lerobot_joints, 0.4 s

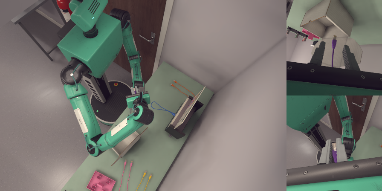R joints 64 37 -32 109 -43 104 -45, 413 -143 598, -58 61 -54, 72 69 0, 10. L joints 12 3 -50 113 25 -70 -4, 417 -165 208, 25 -71 -66, 89 44 -14, 40. Torso joints 839. Base. Camera 593 -433 1396, -14 33 -93, 87 49 4
{"right_j1.pos": 64.2, "right_j2.pos": 36.6, "right_j3.pos": -31.8, "right_j4.pos": 109.2, "right_j5.pos": -42.6, "right_j6.pos": 103.9, "right_j7.pos": -45.0, "right_grip.pos": 9, "left_j1.pos": 12.2, "left_j2.pos": 3.4, "left_j3.pos": -50.2, "left_j4.pos": 113.1, "left_j5.pos": 25.2, "left_j6.pos": -70.3, "left_j7.pos": -3.7, "left_grip.pos": 37, "t1.pos": 838.7, "forward.pos": 0.0, "left.pos": 0.0, "turn_left.pos": 0.0}

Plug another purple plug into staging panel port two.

{"right_j1.pos": 64.2, "right_j2.pos": 36.7, "right_j3.pos": -31.8, "right_j4.pos": 109.3, "right_j5.pos": -42.5, "right_j6.pos": 103.9, "right_j7.pos": -44.9, "right_grip.pos": 0, "left_j1.pos": 14.3, "left_j2.pos": 1.4, "left_j3.pos": -50.6, "left_j4.pos": 106.5, "left_j5.pos": 28.2, "left_j6.pos": -66.2, "left_j7.pos": -6.8, "left_grip.pos": 37, "t1.pos": 838.8, "forward.pos": 0.1, "left.pos": 0.0, "turn_left.pos": 0.0}
